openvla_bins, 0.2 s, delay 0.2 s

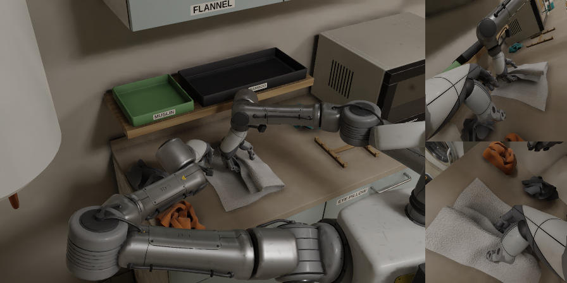R 104 76 1476, 41 59 69, -81 59 -2, 40, tips 13 15 134, 24 69 134, 7 73 134, -11 72 131. L -28 84 1284, 8 62 78, -30 76 -58, 59, tips 12 -13 134, 25 -89 136, 7 -89 135, -12 -89 131. Base. Camera 996, -1 -80 -61

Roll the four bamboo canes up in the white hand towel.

127 128 128 126 127 129 37 127 125 129 128 129 129 128 128 128 128 126 128 127 128 129 128 128 128 146 128 128 128 128 128 128 128 128 128 128 128 128 128 128 128
